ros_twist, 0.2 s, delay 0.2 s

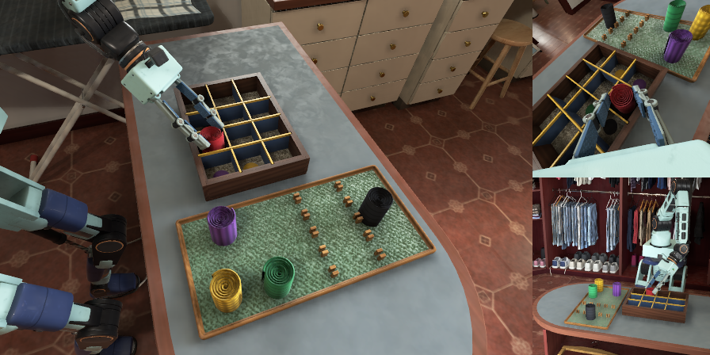R 488 99 85, 58 -39 -71, -55 -83 0, 51. Base. Camera 507 -398 567, 14 58 -80, 98 -19 3

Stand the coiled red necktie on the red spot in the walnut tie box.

twist: {linear: {x: 0.000, y: 0.003, z: -0.001}, angular: {x: 0.00, y: 0.00, z: 0.00}}
gripper: {position: 0.063}
cmd_vel: {linear: {x: 0.000, y: 0.000}, angular: {z: 0.00}}
